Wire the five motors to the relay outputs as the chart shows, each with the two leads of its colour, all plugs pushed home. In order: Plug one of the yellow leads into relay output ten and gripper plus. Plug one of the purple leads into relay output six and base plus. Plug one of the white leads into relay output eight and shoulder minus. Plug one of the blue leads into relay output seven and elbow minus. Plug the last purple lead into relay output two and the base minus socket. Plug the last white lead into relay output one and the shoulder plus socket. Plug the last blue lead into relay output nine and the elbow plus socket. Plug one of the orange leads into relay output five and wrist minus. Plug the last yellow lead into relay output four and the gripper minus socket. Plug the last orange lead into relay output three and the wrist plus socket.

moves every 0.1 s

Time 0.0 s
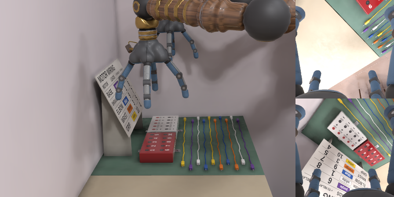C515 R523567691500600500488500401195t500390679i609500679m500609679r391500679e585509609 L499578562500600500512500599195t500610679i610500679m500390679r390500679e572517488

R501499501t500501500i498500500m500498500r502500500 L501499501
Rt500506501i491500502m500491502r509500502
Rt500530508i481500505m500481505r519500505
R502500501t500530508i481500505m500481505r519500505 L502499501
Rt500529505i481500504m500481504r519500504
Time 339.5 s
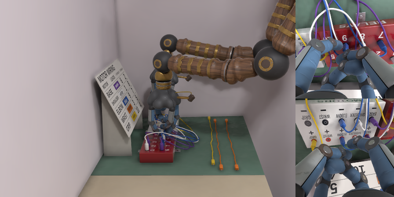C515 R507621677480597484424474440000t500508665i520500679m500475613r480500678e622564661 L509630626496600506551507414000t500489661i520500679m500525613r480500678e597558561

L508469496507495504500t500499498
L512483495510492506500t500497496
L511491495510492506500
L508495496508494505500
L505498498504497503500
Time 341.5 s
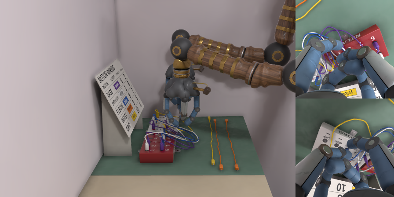C515 R531618684494600493464492407000t500508665i520500679m500475613r480500678e634568663 L526618608497600507507507401000t500489660i520500679m500525613r480500678e616567550

R526499505505485496500 L516501479494514499500
R527501506504486497500 L520505473496511499500t500499499
R531506507503489498500 L524511467498507499500t500499500
R536513508502494499500 L527516464498504499500
R539519510501497499500 L528519462t500499500
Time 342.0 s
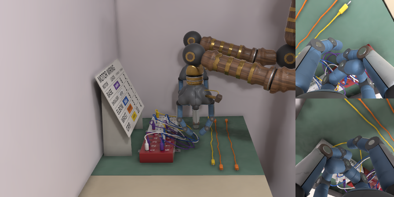C515 R548622689499600499483498401000t500508665i520500679m500475613r480500678e647571664 L539624591500600502491502400000t500489660i520500679m500525613r480500678e630571547

R540521511501498499500 L528519462499502500500t500499500
R539521510501498499500 L528518462499503500500t500500501
R539521510501497499500 L528519462498502500500t500500501
R535518509 L525517467498502500500t500500501
R527514507501498500500 L519512474
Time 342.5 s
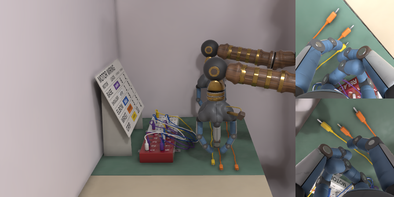C515 R568633695500600500487500401000t500508665i520500679m500475613r480500678e666572663 L554634572500600501487501401000t500491663i520500679m500525613r480500678e653572545

R516509504 L512507484t500497496
R507503501 L505503493
hold
Lt500498498
hold
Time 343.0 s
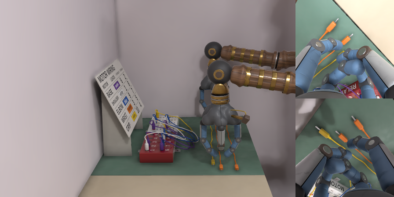C515 R571635696500600501488501401000t500508665i520500679m500475613r480500678e670572663 L556635569500600500487500401000t500489659i520500679m500525613r480500678e657572544

hold
hold
L501500500
R501500499 Lt500499500
hold
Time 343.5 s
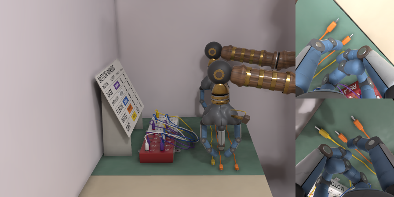C515 R571635696500600501488501401000t500508665i520500679m500475613r480500678e670572663 L556635569500600500487500401000t500489659i520500679m500525613r480500678e657572544

Lt500500501
Lt500500501
R501501500t500502497 L501501500t500499499
R501512501 L501512500t500499499
R501522501t500503497 L501523501
R501522501t500502497 L500522501t500498497
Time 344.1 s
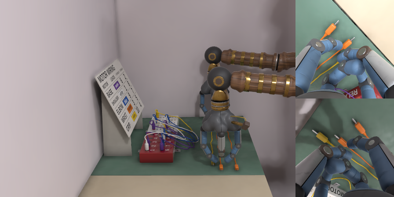C515 R571642696500600500488500401000t500509664i520500679m500475612r480500678e670572663 L556642570500600500487500401000t500490661i520500679m500525613r480500678e657572544

R501515500t500502498 L500515500t500498497
R501508500 L501509499
R501504499t500502498 L502505499t500498497
R501501499
Rt500502497 Lt500498497
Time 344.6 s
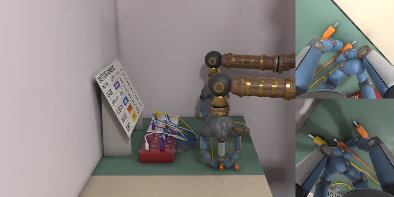C515 R571646696500600501488501401000t500510661i520500679m500475613r480500678e670572663 L556646569500600500487500401000t500488657i519500679m500525613r480500678e657572544

Rt500502497
Rt500502497 Lt500499499i501500499
R501500500t500502497 Lt500499500
Rt500502498
Rt500501499 Lt500499501
R501500500t500501500 Lt500500501
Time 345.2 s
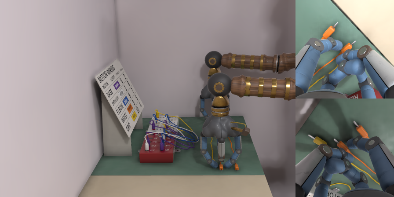C515 R571646696500600501488501401000t500512658i520500679m500475613r480500678e670572663 L556646569500600500487500401000t500488658i520500678m500525613r480500678e657572544

Rt500500501 Lt500500501
Rt500500502 Lt500500502i499500501
Rt500501500 Lt500499500
Rt500502498 Lt500498497
Rt500502498i499500501 Lt500493494i495500500r505500500
Rt500502498 Lt500493493
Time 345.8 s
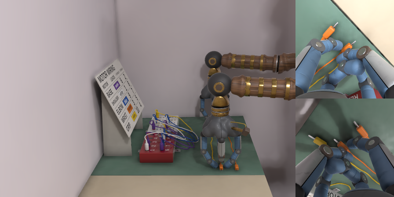C515 R571646696500600501488501401000t500511659i520500679m500475613r480500678e670572663 L556646569500600500487500401000t500488658i519500679m500525613r481500679e657572544

Rt500502498i499501501 Lt500493493i495500499r505500499
Li493500498r507500498
Rt500502498i500501500 Lt500495494i492500496r507500497
Ri501501500 Li491500495r507501497
Ri504500500 Lt500495495i491500495r508501496
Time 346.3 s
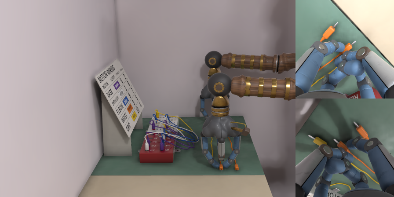C515 R571646696500600501488501401000t500512658i519500679m500475613r480500678e670572663 L556646569500600500487500401000t500484653i513500678m500524612r486500678e657572544

Rt500501499 Lt500496495
Ri505500500
Rt500500501i503499501 Lt500496496r508500496
Ri501499501
Ri498499501
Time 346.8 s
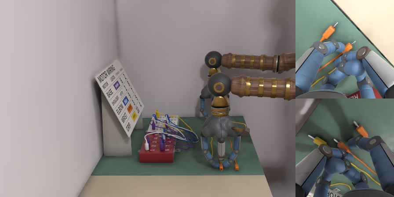C515 R571646696500600501488501401000t500512659i522500679m500475613r480500678e670572663 L556646569500600500487500401000t500483652i513500678m500524612r486500678e657572544

Rt500500502i495499500
Rt500508492r505500500
Rt500507494i495500500
Ri495501500
Rt500504495i495501499r506500498
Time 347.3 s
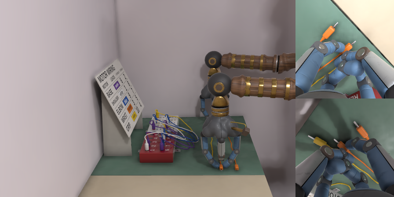C515 R571646696500600501488501401000t500514657i516500679m500476612r484500679e670572663 L556646569500600500487500401000t500483652i513500678m500524612r486500678e657572544

Rt500504495i493501497r507500497
Rt500504495r507500497
Rt500504495i495501498r507500497
Rt500504495
Rt500504495
Rt500504495
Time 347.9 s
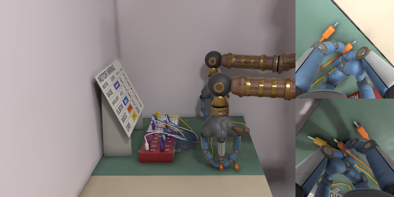C515 R571646696500600501488501401000t500517651i514500679m500476612r486500678e670572663 L556646569500600500487500401000t500483652i513500678m500524612r486500678e657572544

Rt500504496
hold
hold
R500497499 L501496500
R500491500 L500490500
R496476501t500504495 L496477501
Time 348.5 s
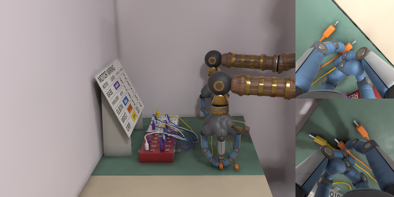C515 R571644696500600501488501401000t500517652i515501680m500476612r487500678e670572663 L556644570500600500487500401000t500483652i513500678m500524612r486500678e657572544

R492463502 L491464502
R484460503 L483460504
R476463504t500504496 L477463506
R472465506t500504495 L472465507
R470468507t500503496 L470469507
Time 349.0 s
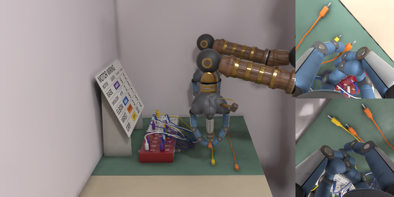C515 R562626698499600501488501401000t500518650i510501677m500476612r492500676e658572664 L547626572499600500487500401000t500483652i513500678m500524612r486500678e644572544

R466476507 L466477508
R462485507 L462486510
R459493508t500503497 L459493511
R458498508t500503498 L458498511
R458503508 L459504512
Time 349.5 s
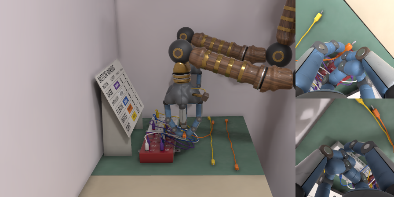C515 R539617702501600500488500401000t500517651i510501677m500475611r492500676e634568666 L523617577501600500487500401000t500483652i513500678m500524612r486500678e620569545

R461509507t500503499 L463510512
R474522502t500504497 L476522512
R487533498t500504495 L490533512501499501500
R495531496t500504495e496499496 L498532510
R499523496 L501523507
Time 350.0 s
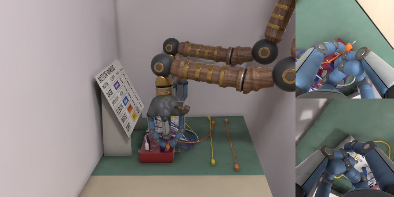C515 R525630703501600500488500401000t500517650i510501677m500476612r492500676e623565667 L511630584501600500488500401000t500483652i513500678m500524612r486500678e608565547

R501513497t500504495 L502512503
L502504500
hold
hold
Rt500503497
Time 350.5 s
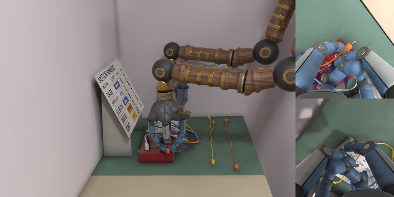C515 R525634703500600501488501401000t500518650i510501677m500476611r492500676e623565667 L511634585500600500488500401000t500483652i513500678m500524612r486500678e608565548

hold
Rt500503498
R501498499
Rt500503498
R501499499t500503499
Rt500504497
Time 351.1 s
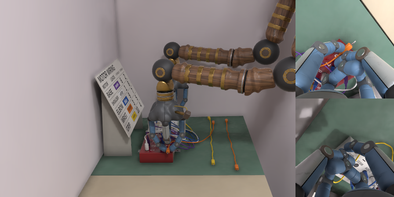C515 R525633703500600501488501401000t500517652i510501677m500476612r492500676e623565667 L511634585500600500488500401000t500483652i513500678m500524612r486500678e609565548

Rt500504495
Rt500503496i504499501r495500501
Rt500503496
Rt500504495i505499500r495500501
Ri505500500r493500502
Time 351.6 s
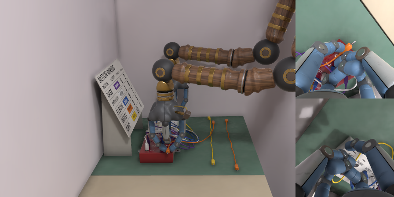C515 R525633703500600501488501401000t500517650i514500678m500476612r488500676e623565667 L511634585500600500488500401000t500483652i513500678m500524612r486500678e609565548

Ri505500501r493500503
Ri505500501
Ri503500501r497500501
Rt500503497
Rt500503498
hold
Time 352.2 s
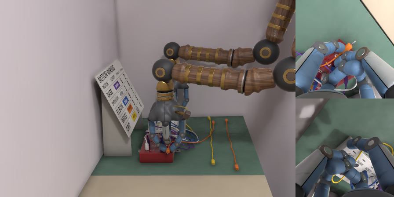C515 R525633703500600501488501401000t500517651i519500679m500475611r481500679e623565667 L511634585500600500488500401000t500483652i513500678m500524612r486500678e609565548

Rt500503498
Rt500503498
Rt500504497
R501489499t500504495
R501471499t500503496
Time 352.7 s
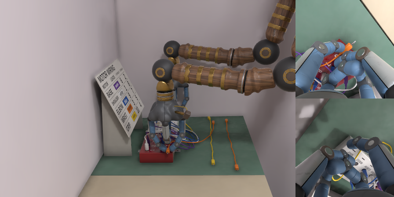C515 R525632702500600501488501401000t500517652i519500679m500476612r480500679e623565666 L511634585500600500488500401000t500483652i513500678m500524612r486500678e609565548

R507462498500501500500t500503496
R518465494t500504495
R529477490499502499500
R537491488
R540504487500502499500
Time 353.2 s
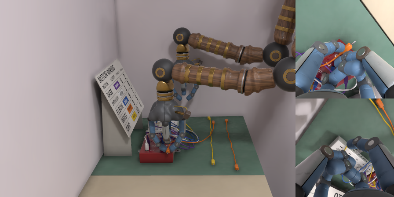C515 R538618698500600501486500401000t500518650i519500679m500476611r480500679e633568665 L511634585500600500488500401000t500483652i513500678m500524612r486500678e609565548

R540514486
R538520487t500503497
R537522488t500503498
R536522488
R536522488t500503498
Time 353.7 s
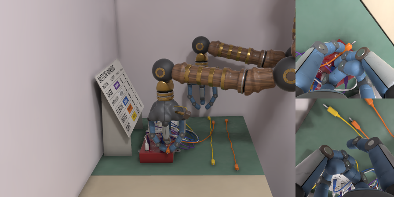C515 R557628693500600501485501401000t500517652i519500679m500475611r480500679e656572664 L511634585500600500488500401000t500483652i513500678m500524612r486500678e608565548

R532520489t500504497
R525515491t500504495
R516509494t500503496
Rt500503496
R501500499t500504495
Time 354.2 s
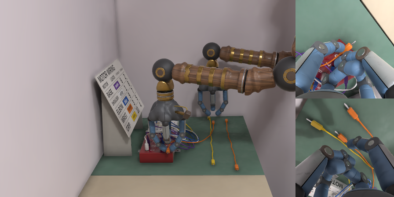C515 R568635689500600501485501401000t500517650i519500679m500476611r480500679e669572664 L511634585500600500488500401000t500483652i513500678m500524612r486500678e608565548

hold
hold
R501512501
R501524502t500503497
R501523501
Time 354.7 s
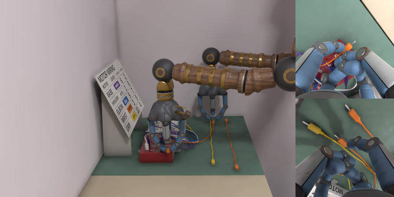C515 R568641690501600500485500401000t500518650i519500679m500475611r480500679e669572664 L511634585500600500488500401000t500483652i513500678m500524612r486500678e608565548

R501515500500500501500t500503498
R501509499t500503498
R501504499t500503498
hold
R501500500t500504495
Rt500504495
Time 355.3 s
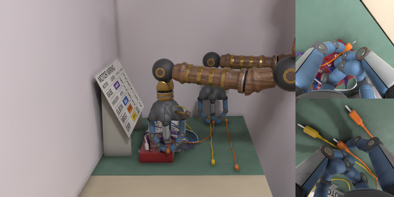C515 R568646690500600500485500401000t500517652i519500679m500476612r480500679e669572664 L511634585500600500488500401000t500483652i513500678m500524612r486500678e608565548

hold
Rt500504495r505500500
Ri495500500
hold
Rt500503497r505500499
Rr507500497
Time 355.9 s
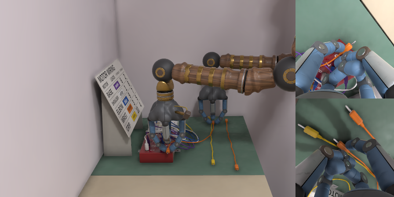C515 R568646690500600500485500401000t500518649i515500679m500476611r485500679e669572664 L511634585500600500488500401000t500483652i513500678m500524612r486500678e608565548

Rt500503497r509500496
Rt500503498r509500495
Rr507500496
Rt500503498
Rt500503499i498500499r505500497
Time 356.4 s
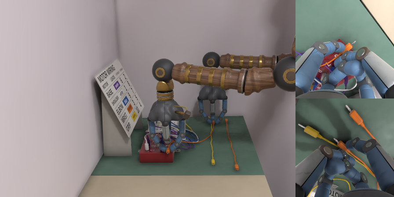C515 R568646690500600500485500401000t500517652i516500679m500475611r488500678e669572664 L511634585500600500488500401000t500483652i513500678m500524612r486500678e608565548

Rt500504497
Rt500504495
hold
R501499499
R501496499
R500491500
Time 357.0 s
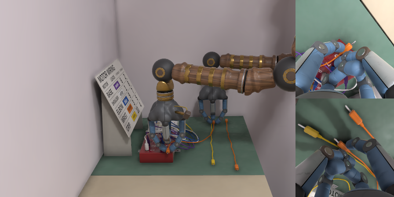C515 R568645690500600500485500401000t500517650i517500680m500476611r489500677e669572664 L511634585500600500488500401000t500483652i513500678m500524612r486500678e608565548

R497476501t500504496
R493463502i496500498r504500498
R486460505
R480462508t500503497
R475464509500499499500
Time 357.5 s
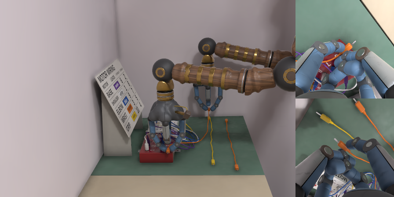C515 R562628692500600500485500401000t500518651i517500680m500476611r489500677e662572664 L511634585500600500488500401000t500483652i513500678m500524612r486500678e608565548

R473467510t500503498
R468476512
R463486513500499500500
R461494514
R460498514
